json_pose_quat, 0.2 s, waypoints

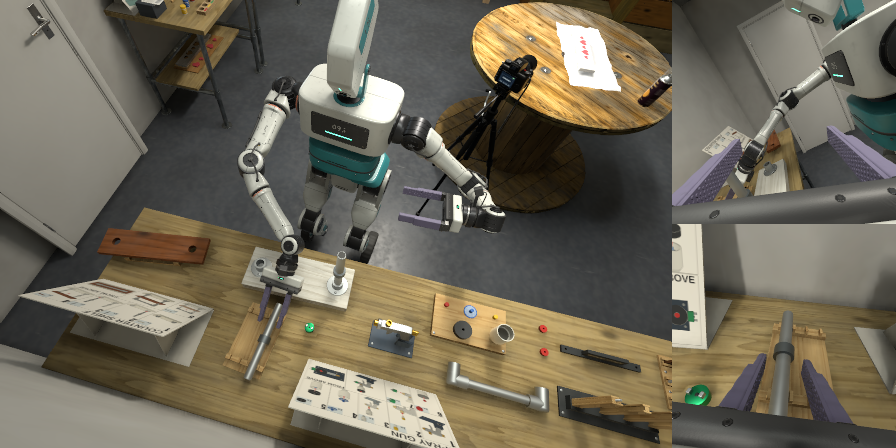R 743 14 72, 82 4 -57, 5 -100 0, 54. L 317 286 334, 13 -99 -7, -94 -10 -32, 128. Base. Camera 942 266 1194, -48 -15 -87, -37 93 5
{"right": {"position": [0.743, 0.014, 0.072], "rotation": [0.010, -0.887, -0.022, -0.461], "gripper": 0.054}, "left": {"position": [0.317, 0.286, 0.334], "rotation": [0.362, 0.465, -0.565, 0.578], "gripper": 0.128}, "base": [0.000, 0.000, 0.000]}

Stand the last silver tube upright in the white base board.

{"right": {"position": [0.743, 0.013, 0.070], "rotation": [0.010, -0.887, -0.021, -0.461]}}
